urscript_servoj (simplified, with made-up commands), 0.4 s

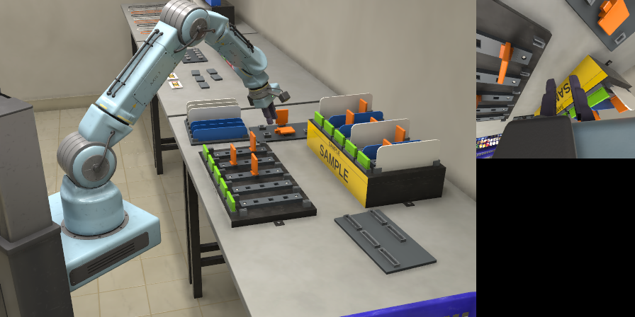R joints 14 40 18 90 -47 47 -90, 673 -64 117, 27 -19 -94, 95 21 23, 20. Torso joints 468. Base. Camera -619 -1114 765, 67 61 -42, 67 -74 -1
servoj([0.2472, 0.6983, 0.3097, 1.5678, -0.8259, 0.8149, -1.5753])
rq_move(184)
set_torso([0.468])
set_base([0.000, 0.000, 0.0000])

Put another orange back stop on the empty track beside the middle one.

servoj([0.0036, 0.8893, 0.1840, 1.2328, -1.1078, 0.8832, -1.7792])
set_base([0.000, 0.000, -0.0002])
